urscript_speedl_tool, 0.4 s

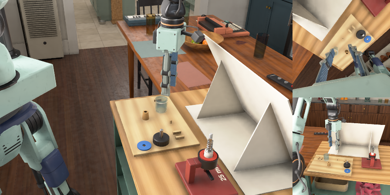R 72 427 816, 0 100 -1, -34 -1 -94, 57. Base. Camera 566, 0 50 86, 100 -1 0

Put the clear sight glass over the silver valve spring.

speedl(in_tool([-0.076, -0.102, 0.112, 0.01, 0.00, 0.02]), a=5)
rq_move(151)
set_base([0.000, 0.000, 0.000])
